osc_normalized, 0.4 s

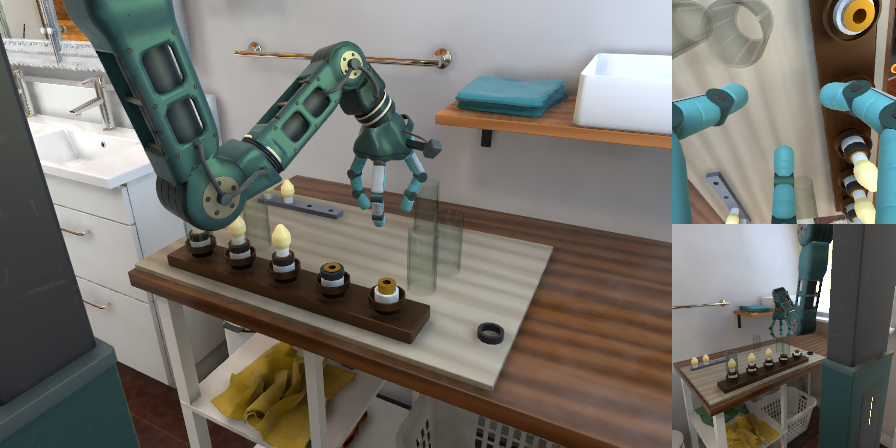R 434 -115 170, 0 1 -100, -76 65 1, 63, tips 0 -40 152, 34 20 152, -34 20 152. Base. Camera -256 -492 528, 74 51 -44, 55 -84 -4

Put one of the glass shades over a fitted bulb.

[0.127, -0.315, -0.104, -0.002, -0.004, -0.134, 0.16, 0.000, 0.000, 0.000, 0.000, 0.000, 0.000, 0.000, 0.000, 0.000, 0.000, 0.000, 0.000]
